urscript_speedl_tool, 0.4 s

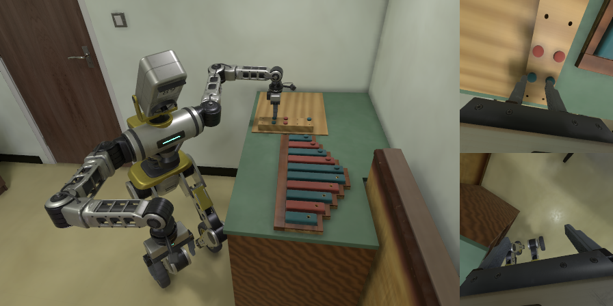R -212 753 502, 0 100 0, -80 0 -61, 110. L 184 781 1382, 0 100 0, -17 0 -99, 37. Base. Camera 1652, -4 60 80, 100 7 0

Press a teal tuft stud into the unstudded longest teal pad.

speedl(in_tool([0.000, 0.000, 0.000, 0.00, 0.00, 0.00]), a=5) # right
rq_move(0) # right
speedl(in_tool([-0.013, -0.016, 0.021, 0.00, 0.00, 0.00]), a=5) # left
rq_move(169) # left
set_base([0.000, 0.000, 0.000])
